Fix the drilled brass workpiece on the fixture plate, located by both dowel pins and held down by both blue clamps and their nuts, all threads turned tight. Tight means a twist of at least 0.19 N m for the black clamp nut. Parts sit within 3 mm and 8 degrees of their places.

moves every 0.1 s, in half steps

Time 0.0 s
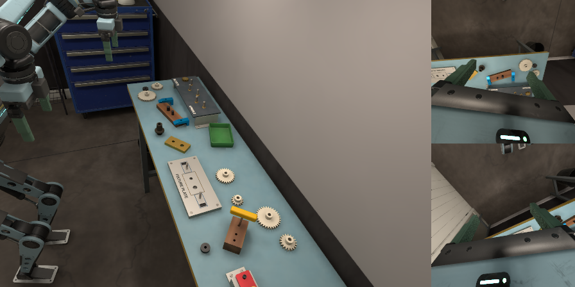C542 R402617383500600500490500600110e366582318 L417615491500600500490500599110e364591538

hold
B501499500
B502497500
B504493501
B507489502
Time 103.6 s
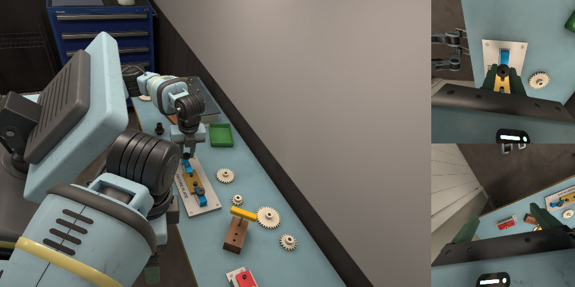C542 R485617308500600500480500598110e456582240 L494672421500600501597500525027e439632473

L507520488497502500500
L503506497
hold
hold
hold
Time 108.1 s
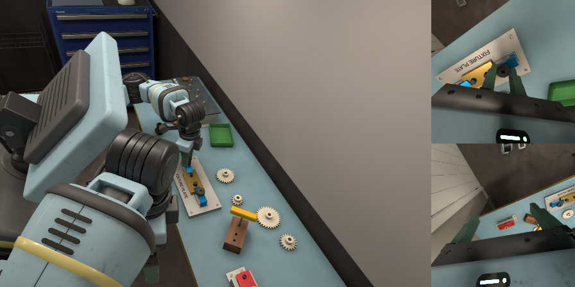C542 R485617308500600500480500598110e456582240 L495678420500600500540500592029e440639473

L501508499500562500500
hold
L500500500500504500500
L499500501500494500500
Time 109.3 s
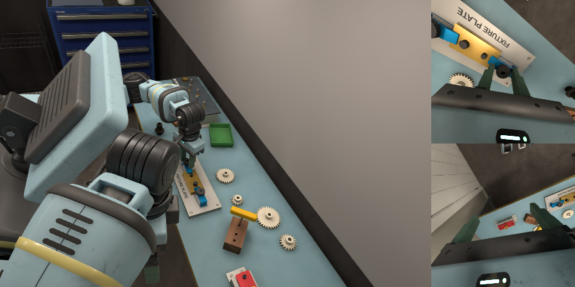C542 R485617308500600500480500598110e456582240 L495679420500600500423500564037e440639473

L500498500500392500500
L500498500500392500500e500494500
L500500500500392500500
L500500500500392500500
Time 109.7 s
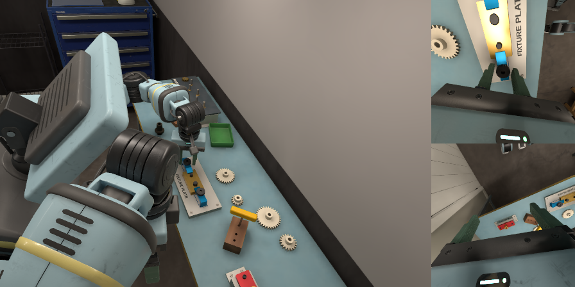C542 R485617308500600500480500598110e456582240 L495678420500600500400500497037e440638473

L500500500500392500500
L500500500500392500500e500494500
L500500500500392500500
L500500500500392500500
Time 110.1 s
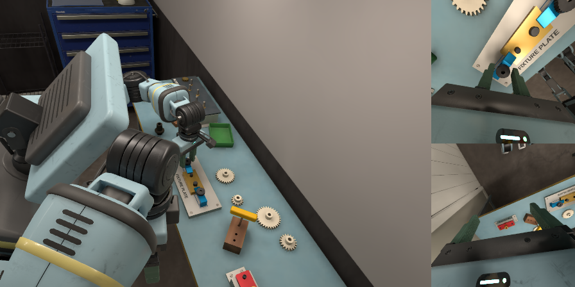C542 R485617308500600500480500598110e456583240 L495678420500600500442500418037e440638473

L500498500500392500500
L500500500500392500500e500494500
L500500500500394500500
L500498500500394500500
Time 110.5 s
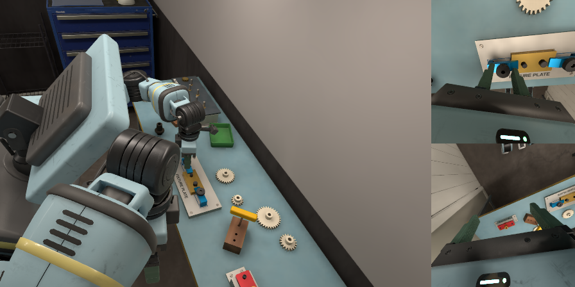C542 R485617308500600500480500598110e456583241 L495678420500600500520500402037e440637473

L500500500500392500500
L500500500500392500500e499494499
L500500500500392500500
L500500500500392500500
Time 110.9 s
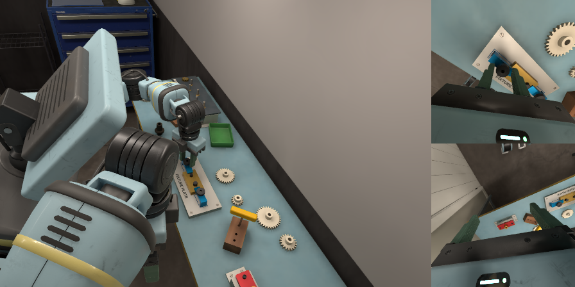C542 R485617308500600500480500598110e456581240 L495678420500600500585500448037e440636473

L499504501501392501500
L500498500500392500500e500490500
L501498499500392500500
L500498500500398500500
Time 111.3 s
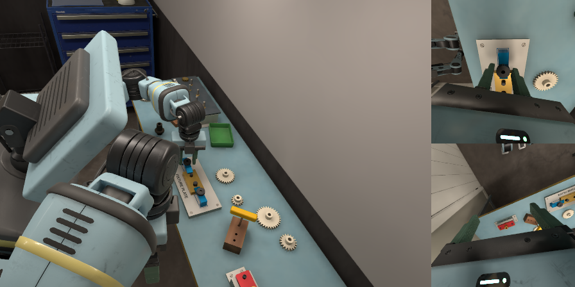C542 R485617308500600500480500598110e456582240 L495678420500600500596500527037e440635473

L500500500500438500500
L500502500500480500500
hold
L500500500500500500485
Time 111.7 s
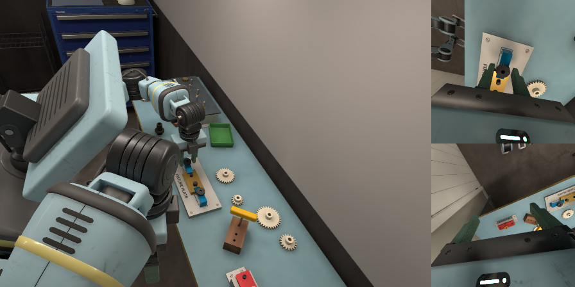C542 R485617308500600500480500598110e456582240 L495678420500600500590500544037e440635473

hold
hold
hold
hold
L500500500500500500493
L500500500500500500504
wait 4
L500500500500546500500
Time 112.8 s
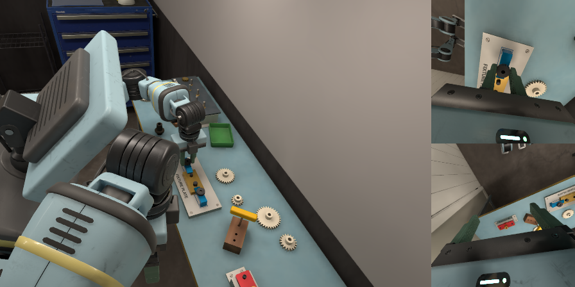C542 R485617308500600500480500598110e456582240 L495678420500600500592500540027e440635473

L500500500500592500500
L500500500500606500500
L500500500500606500500e500496500
L500500500500608500500
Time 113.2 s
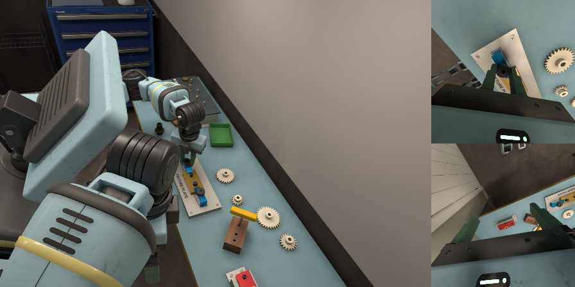C542 R485617308500600500480500598110e456582240 L495678420500600500592500462027e440636473

L500500500500608500500
L500500500500608500500
L500500500500608500500
L500500500500610500500
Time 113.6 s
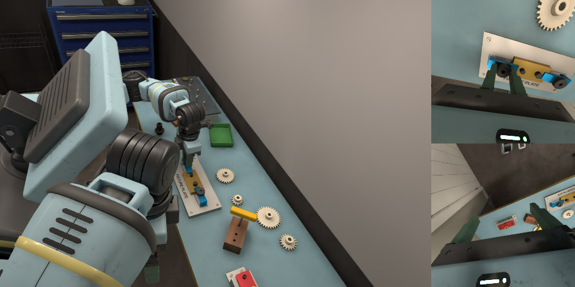C542 R485617308500600500480500598110e456582240 L495678420500600500534500406027e440637473

L500500500500608500500e500498500
L500500500500608500500
L500500500500608500500
L500500500500608500500
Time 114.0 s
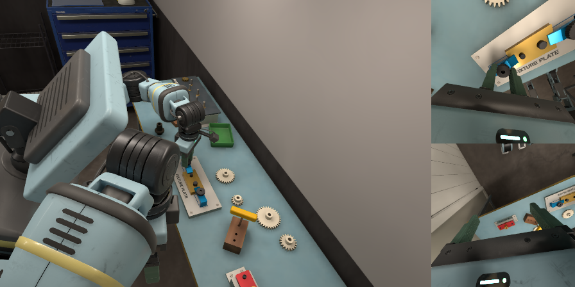C542 R485617308500600500480500598110e456582240 L495678420500600500454500411027e440637473

L500500500500608500500
L500500500500608500500e500498500
L500500500500608500500
L500500500500608500500
